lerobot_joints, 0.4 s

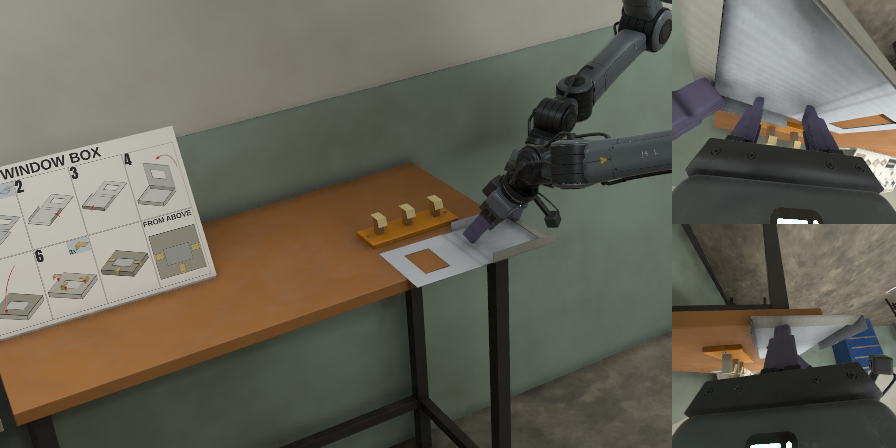R joints -34 15 -10 117 -3 -40 9, 349 -206 824, 63 14 -76, -22 98 0, 0. L joints 27 -2 -59 66 -31 -35 24, 434 -203 819, 22 -59 -78, 94 35 0, 55. Torso joints 523. Base. Camera 1454 1161 1709, -41 -79 -45, -86 50 -9
{"right_j1.pos": -34.3, "right_j2.pos": 15.1, "right_j3.pos": -9.7, "right_j4.pos": 116.5, "right_j5.pos": -3.5, "right_j6.pos": -39.9, "right_j7.pos": 9.5, "right_grip.pos": 0, "left_j1.pos": 26.7, "left_j2.pos": -1.8, "left_j3.pos": -59.1, "left_j4.pos": 66.1, "left_j5.pos": -31.3, "left_j6.pos": -35.5, "left_j7.pos": 23.5, "left_grip.pos": 58, "t1.pos": 522.8, "forward.pos": 0.0, "left.pos": 0.0, "turn_left.pos": 0.0}

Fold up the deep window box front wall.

{"right_j1.pos": -34.7, "right_j2.pos": 15.2, "right_j3.pos": -9.5, "right_j4.pos": 118.2, "right_j5.pos": -3.7, "right_j6.pos": -41.0, "right_j7.pos": 9.7, "right_grip.pos": 0, "left_j1.pos": 26.6, "left_j2.pos": -1.8, "left_j3.pos": -59.4, "left_j4.pos": 65.4, "left_j5.pos": -31.1, "left_j6.pos": -35.5, "left_j7.pos": 23.3, "left_grip.pos": 58, "t1.pos": 522.3, "forward.pos": -0.1, "left.pos": 0.0, "turn_left.pos": 0.0}
